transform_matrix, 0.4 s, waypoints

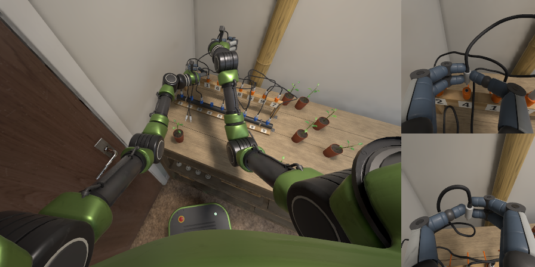R 829 -237 1210, 82 -55 -16, -55 -83 8, 5, tips 0 -11 128, 12 10 130, -12 11 130. L 858 -98 1056, 89 -41 -19, -43 -90 -7, 5, tips 0 10 128, 12 -11 131, -12 -12 131. Base. Camera 103 -10 1610, 50 -7 -86, -13 -99 0
right matrix: 0.178 -0.546 0.818 0.829 -0.018 -0.833 -0.552 -0.237 0.984 0.084 -0.158 1.210; gripper: 0.005; thumb: 0.000 -0.011 0.128; index: 0.012 0.010 0.130; middle: -0.012 0.011 0.130
left matrix: 0.144 -0.433 0.890 0.858 -0.142 -0.899 -0.414 -0.098 0.979 -0.067 -0.191 1.056; gripper: 0.005; thumb: 0.000 0.010 0.128; index: 0.012 -0.011 0.131; middle: -0.012 -0.012 0.131
base: 0.000 0.000 0.000

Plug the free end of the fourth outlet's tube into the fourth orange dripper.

right matrix: 0.178 -0.544 0.820 0.829 -0.019 -0.835 -0.550 -0.237 0.984 0.082 -0.159 1.210; gripper: 0.000; thumb: 0.000 -0.005 0.125; index: 0.012 0.005 0.127; middle: -0.012 0.004 0.126
left matrix: 0.140 -0.430 0.892 0.858 -0.141 -0.900 -0.411 -0.098 0.980 -0.068 -0.187 1.044; gripper: 0.000; thumb: 0.000 0.002 0.123; index: 0.012 -0.004 0.127; middle: -0.012 -0.004 0.126
